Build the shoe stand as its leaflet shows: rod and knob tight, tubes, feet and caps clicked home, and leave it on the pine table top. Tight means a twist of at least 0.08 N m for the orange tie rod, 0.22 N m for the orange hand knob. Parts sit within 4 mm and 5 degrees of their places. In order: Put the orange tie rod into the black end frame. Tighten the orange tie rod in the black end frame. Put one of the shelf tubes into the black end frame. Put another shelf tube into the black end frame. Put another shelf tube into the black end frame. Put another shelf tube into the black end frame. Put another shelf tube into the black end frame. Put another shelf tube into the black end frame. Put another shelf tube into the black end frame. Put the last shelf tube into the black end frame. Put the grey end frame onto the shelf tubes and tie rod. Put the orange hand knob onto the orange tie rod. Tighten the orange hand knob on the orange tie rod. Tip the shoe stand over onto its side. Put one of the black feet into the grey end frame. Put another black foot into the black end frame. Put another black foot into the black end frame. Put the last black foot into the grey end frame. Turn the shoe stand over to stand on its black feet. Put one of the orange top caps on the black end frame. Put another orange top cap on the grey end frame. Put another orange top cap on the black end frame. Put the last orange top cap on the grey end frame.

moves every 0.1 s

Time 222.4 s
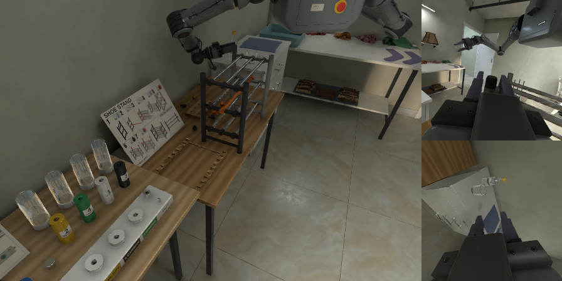C538 R645598679434550556460413530040e733581581 L538612605597475504504500400037e469570540

hold
hold
L493491500
L485481499
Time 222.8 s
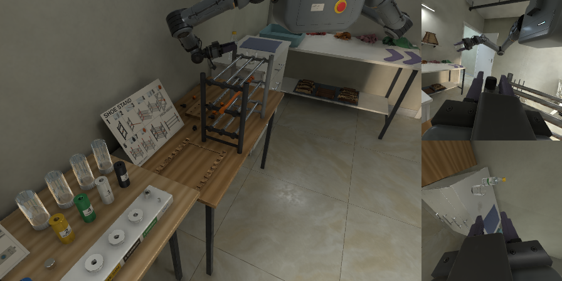C538 R645598679434550556460413530040e733581581 L537612605597475504504500400037e468568540

L479475498500500501500
L477474498500500502500
L477482497501499506500
L478496496501499511500
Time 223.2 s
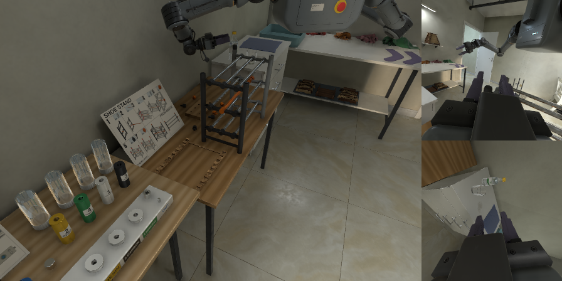C538 R645598679434550556460413530040e733581581 L527601604598480504505501400037e465559535

L480512495500499517500
L482525495500498522500
L485535494500498523500
L487540495500499523500
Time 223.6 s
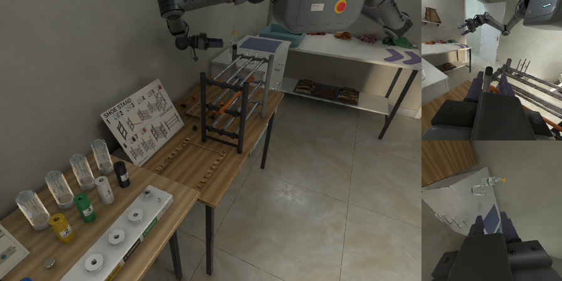C538 R645598679434550556460413530040e733581581 L518610601599510507507503400037e462549534

L488542497501499524500
L489542497501499524500
L489543496500499523500
L488544498500499523500
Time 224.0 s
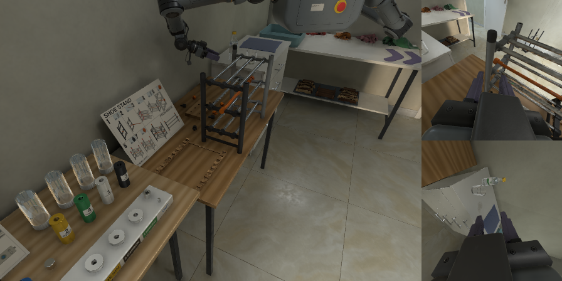C538 R645598679434550556460413530040e733581581 L513629600589544509506507400037e462548533

L487544500500499523500
L487543502500499523500
L485542505499499523500
L482541507499499523500
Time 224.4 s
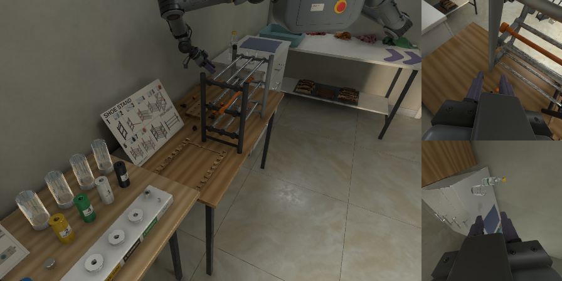C538 R645598679434550556460413530040e733581581 L508646600572569510505508400037e463551534

L478540509500500523500
L475538511500501523500
L473535511500501523500
L472532510500501523500
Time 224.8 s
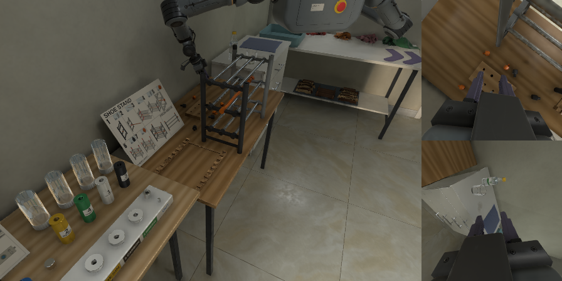C538 R645598679434550556460413530040e733581581 L497665605540591509501510400037e465558539

L470529508499502523500
L470528507499502524500
L470527506499502524500
L470528503499503524500
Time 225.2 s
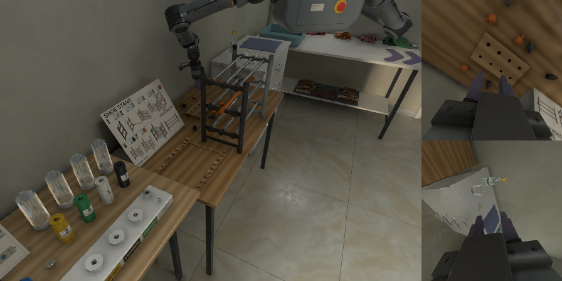C538 R645598679434550556460413530040e733581581 L483678609507600507495508400037e468566544

L469530503499503523500
L469532502498503523500
L471534502498503520500
L475533502498502516500
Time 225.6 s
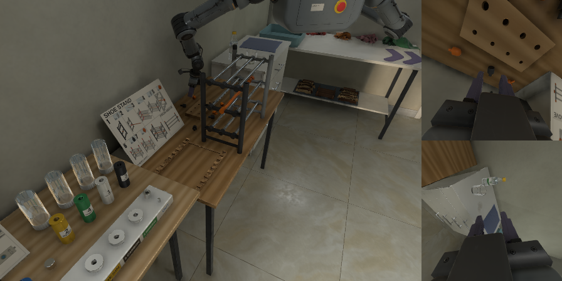C538 R645598679434550556460413530040e733581581 L470692610474596505488502401037e473576550

L483525501499501510500
L491515501
L495507500
hold
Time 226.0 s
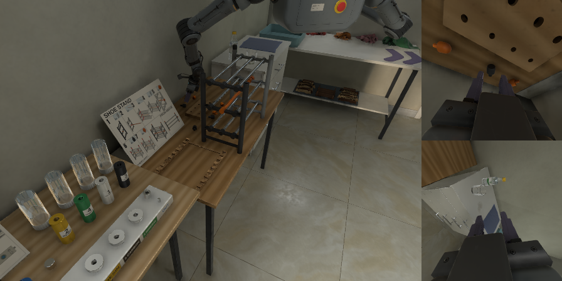C538 R645598679434550556460413530040e733581581 L465700610466594505487500401037e477581553

hold
hold
hold
L498511502500496500500e507506510
L496521503500492500500
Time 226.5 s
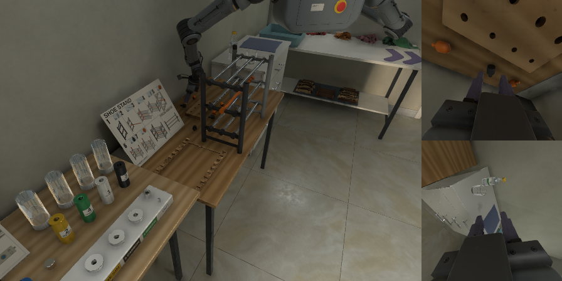C538 R645599679434550556460413530040e733581581 L464702610466594504489500401037e478582555

L496523503500494500500
L494520501500497500500
L493514500
L496509500500500500463
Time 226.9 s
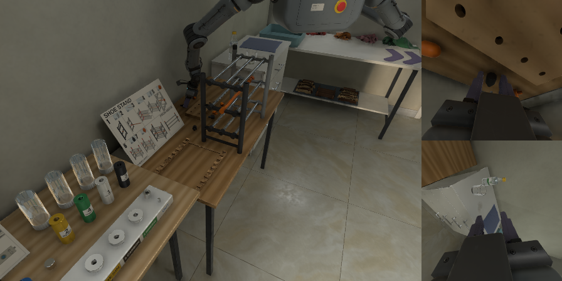C538 R645599679434550556460413530040e733581581 L462711611466594502495500400037e485587560

L498505500
L499503500
hold
hold
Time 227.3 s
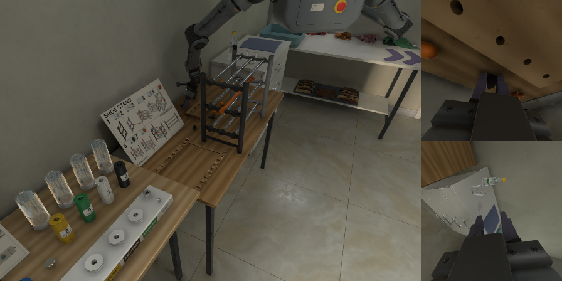C538 R645598679434550556460413530040e733581581 L462712611466594502495500400023e486588561

hold
hold
hold
L502488499
L504476499
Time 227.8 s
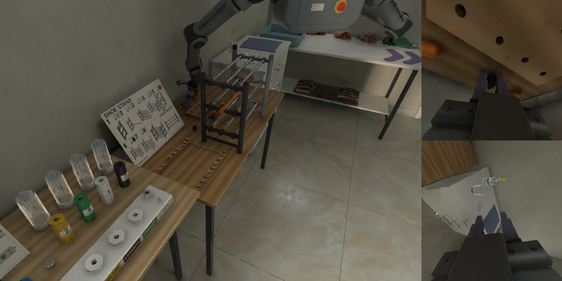C538 R645598679434550556460413530040e733581581 L463708611466594502495500400023e484587559

L504467498
L506463497501499498500
L508461489503497493500
L508462480506495488500
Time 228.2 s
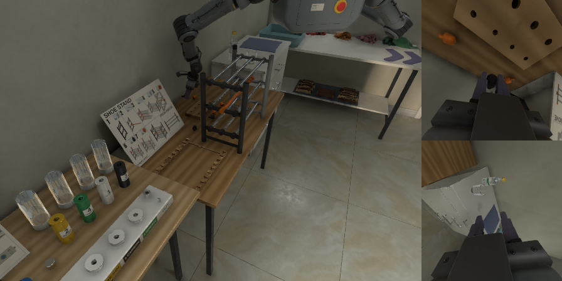C538 R645598679434550556460413530040e733581581 L465692608472596505498504400023e474577551

L507464472507494484500
L508467468508494482500
L510468468508494480500
L511468467507494480500
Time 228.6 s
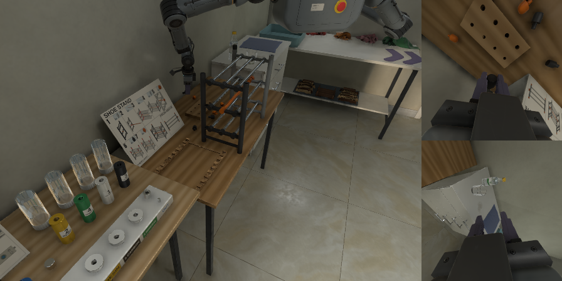C538 R645599679434550556460413530040e733581581 L469679596494599513508513401023e464557534

L511466468506495480500
L513464469506496480500
L514461469506497481500
L515460468506498481500
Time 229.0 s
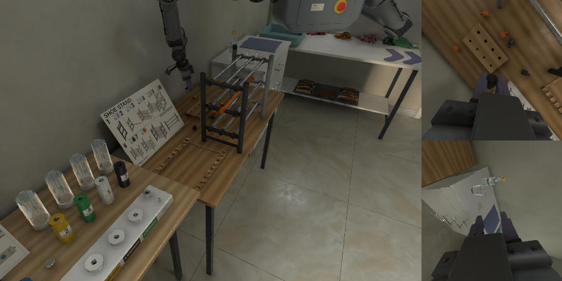C538 R645598679434550556460413530040e733581581 L475661580524594523520518404023e461533526

L515459468505499481500
L515458468505499482500e508457488
L515457468505499482500e509463490
L515458466505499482500e510466491
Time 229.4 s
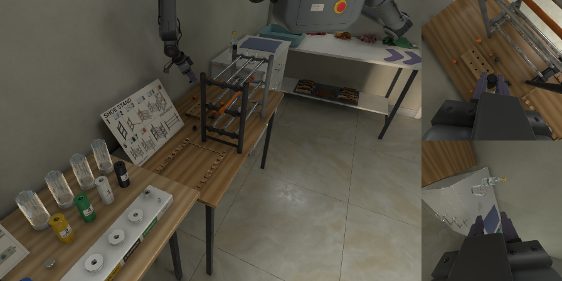C538 R645598679434550556460413530040e733581581 L482642566547583529527518405023e464513521

L514459465504499482500
L514460465504499481500
L513461463503499481500
L512462462503499481500
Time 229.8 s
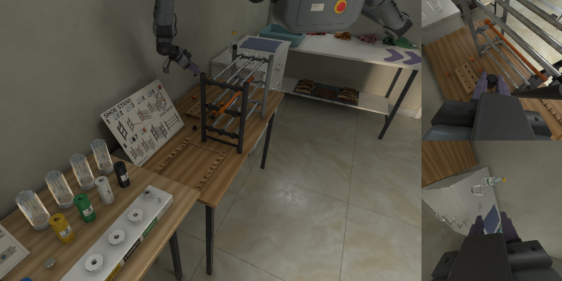C538 R645598679434550556460413530040e733581581 L488624550567566534533514407023e469502517

L511464461503499480500
L510466460502499480500
L510468460502500480500
L509472462502500481500
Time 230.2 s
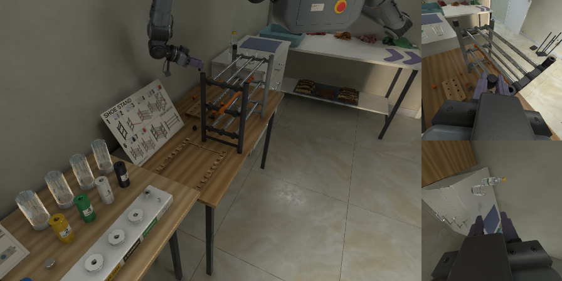C538 R645598679434550556460413530040e733581581 L492610533583543537538506408023e471499513

L507481467501500484500
L506490474500501488500
L504499484500501492500
L501504492500501496500
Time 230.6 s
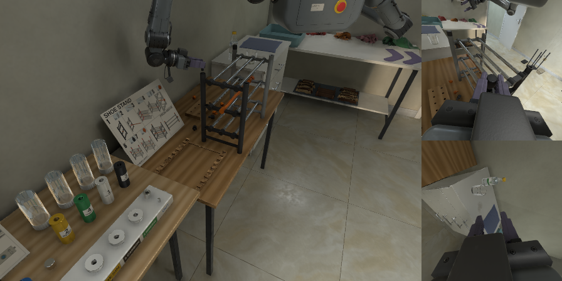C538 R645598679434550556460413530040e733581581 L494606523589529536538500407023e471504509

L500504497
hold
hold
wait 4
L500504500501499499500
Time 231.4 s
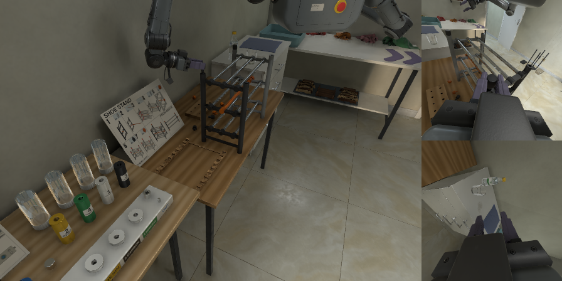C538 R645598679434550556460413530040e733581581 L494607523589529536537500407023e470505510

L501508500
L501511500
L500512500
L500515501499500501500
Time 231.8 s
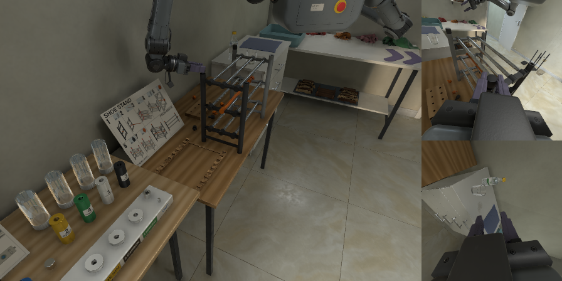C538 R645599679434550556460413530040e733581581 L494611523589527537538500408023e469510508

L499514501499499502500
L499510501
hold
L499510501498500504500
